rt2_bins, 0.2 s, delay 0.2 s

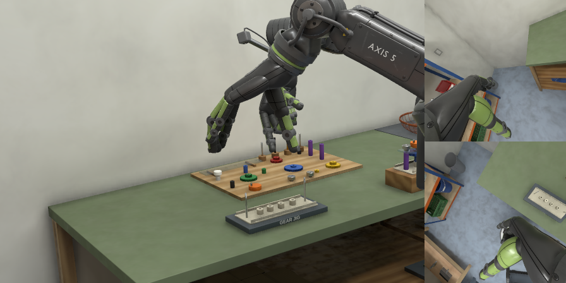R 362 104 1153, -50 72 -48, 55 -17 -82, 72, tips 15 -12 123, 16 105 124, 6 44 74, -10 40 66, -21 39 59. L 313 475 1224, 0 0 -100, -100 0 0, 96, tips 15 12 123, 21 -106 124, 4 -106 125, -13 -107 122, -28 -104 102. Base. Camera 6 1472 1517, 34 -90 -26, -94 -34 -6

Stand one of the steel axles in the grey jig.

0 146 123 153 154 200 84 65 128 128 128 128 128 128 128 128 128 128 128 128 128 128 128 128 128 128 128 128 128 0 128 128 128 128 128 128 128 128 128 128 128 128 128 128 128 128 128 128
